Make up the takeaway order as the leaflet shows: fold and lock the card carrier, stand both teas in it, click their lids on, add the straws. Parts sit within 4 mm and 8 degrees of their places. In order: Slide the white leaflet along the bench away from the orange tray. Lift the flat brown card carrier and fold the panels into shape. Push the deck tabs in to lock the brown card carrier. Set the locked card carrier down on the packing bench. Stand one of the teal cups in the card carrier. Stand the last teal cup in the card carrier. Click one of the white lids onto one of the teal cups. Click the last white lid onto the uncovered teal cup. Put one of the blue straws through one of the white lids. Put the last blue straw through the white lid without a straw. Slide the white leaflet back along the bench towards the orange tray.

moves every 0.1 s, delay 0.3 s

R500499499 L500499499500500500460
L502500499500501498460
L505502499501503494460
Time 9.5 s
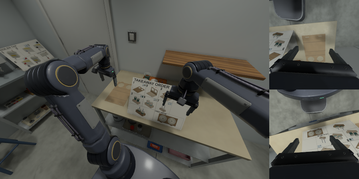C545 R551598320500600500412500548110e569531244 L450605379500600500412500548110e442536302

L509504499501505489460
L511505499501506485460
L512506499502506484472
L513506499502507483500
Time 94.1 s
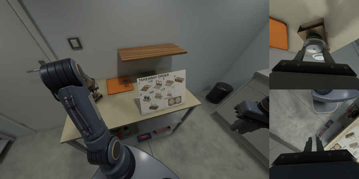C544 R597586289500600500412500548014e579534214 L402640390467583544420500440059e443539311

L501507500
L501504500
L500501500499500499511
L500500499
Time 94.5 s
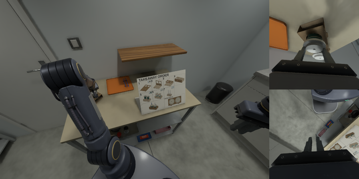C544 R596586289500600500412500548014e579534214 L402640390467584544420500440059e443539311

hold
hold
hold
hold
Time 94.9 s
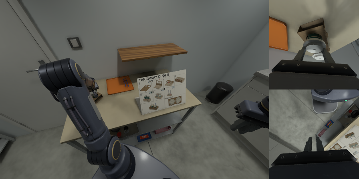C545 R597586289500600500412500548014e579534213 L403640389468584543420500440068e443538309

L503490496
L509481492500500500460
L523482490501502501460
L538493489502504501460
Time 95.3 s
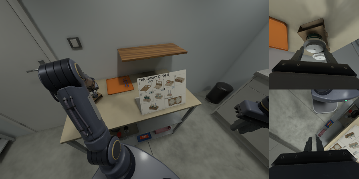C545 R597586289500600500412500548014e579534213 L403639389468584543420500440070e443538308

L547503491503505501500
L550507494503505502500
L552509500504506502460
L551509507504506502468
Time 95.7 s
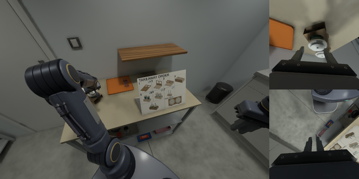C545 R597586289500600500412500548014e579534213 L414635386468583546418500442068e444535300

L550510514503506501500
L548510521503505501500e522505526
L544509526504505501500e525508528
L541509529504506501500
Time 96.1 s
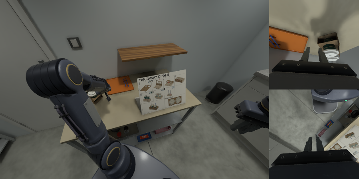C545 R597586289500600500412500548014e579534213 L435638387470580552414500450030e450535304

L540508533503506501500
L537508537503506502500
L533507540504506502500
L530507543504506501500
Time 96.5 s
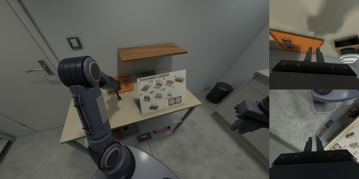C545 R597586289500600500412500548014e579534213 L455643401473577559410501457014e461539316

L526506543504505501500
L524505542504505501500
L519504534503505501500
L513502525502504501500
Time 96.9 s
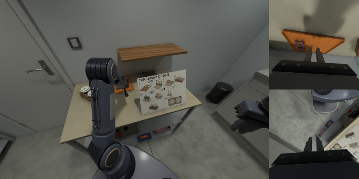C545 R597586289500600500412500548014e579534213 L466646416476574563407501464014e471546328

L506500514
hold
hold
hold
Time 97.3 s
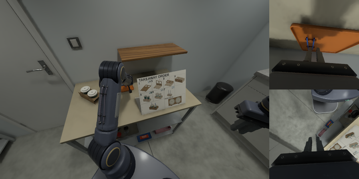C545 R597586289500600500412500548014e579534213 L473648429478571567405500469014e474552334

hold
hold
hold
hold
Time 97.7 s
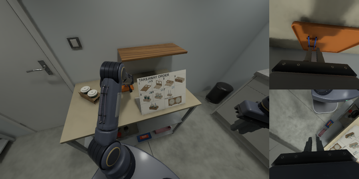C545 R596586289500600500412500548014e579534213 L473648429478571567405500469014e474552334

hold
L499500499
hold
hold
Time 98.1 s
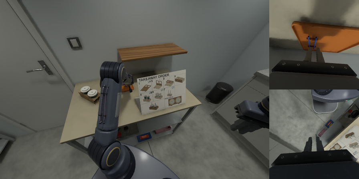C545 R597586289500600500412500548014e579534213 L473648429478571567405500469014e474552334

hold
hold
hold
hold
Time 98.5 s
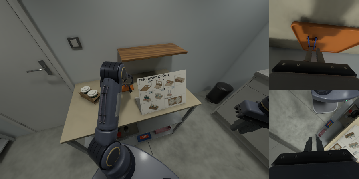C545 R597586289500600500412500548014e579534213 L473648429478571567405500469014e475552334

hold
hold
L497506506
L494514513
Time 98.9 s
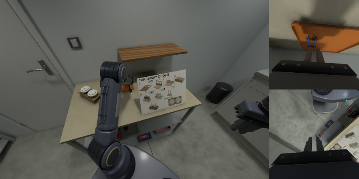C545 R597586289500600500412500548014e579534213 L473648429478571567405500469014e475552334

L492520518
L492520518
L493517516
L495513512
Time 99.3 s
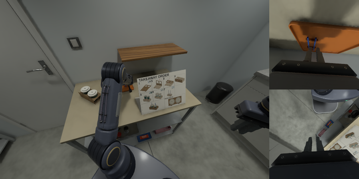C545 R597586289500600500412500548014e579534213 L472652433478571567405500469014e475557339

L497506507
hold
hold
L500499498500500500493
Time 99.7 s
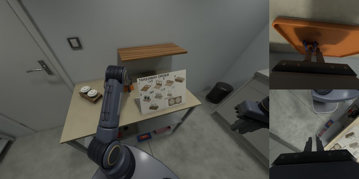C545 R597586289500600500412500548014e579534213 L469659439478571567405500469014e475563344

hold
hold
hold
hold
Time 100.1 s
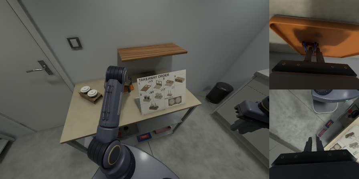C545 R596586289500600500412500548014e579534213 L469659439478571567405500469014e475563344

hold
hold
hold
L500493500
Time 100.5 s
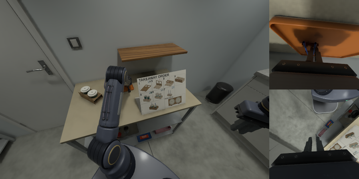C545 R596586289500600500412500548014e579534213 L469659439478571567405500469005e475563344

L500486499
L500479495499502501500
L499476489496504502500
L499472481492506504500
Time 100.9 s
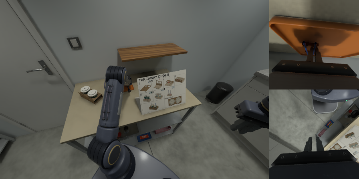C545 R596586289500600500412500548014e579534213 L469657439478571567405500469005e474562343

L499469474488508506500
L500467470486510507500
L500466468485511507500
L499466467485511507500
